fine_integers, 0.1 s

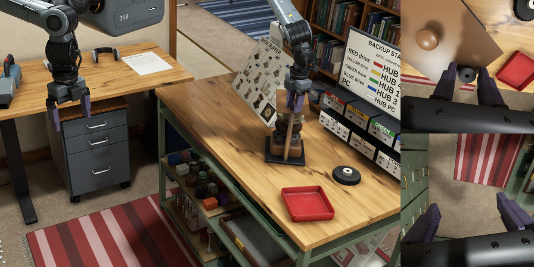R 300 -463 395, 0 0 -100, 0 100 0, 94. L 604 281 259, 0 0 -100, 93 -36 0, 36. Base. Camera 1325 -1101 1099, -54 64 -54, 75 66 3
29980,-46308,39453,13,-31415,2,9400,60404,28068,25866,-25858,-17832,57,3636,0,0,0

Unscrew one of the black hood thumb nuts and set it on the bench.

29967,-46297,39415,13,-31410,-5,9400,60404,28066,25866,-29538,-10657,53,3636,4,-2,-1
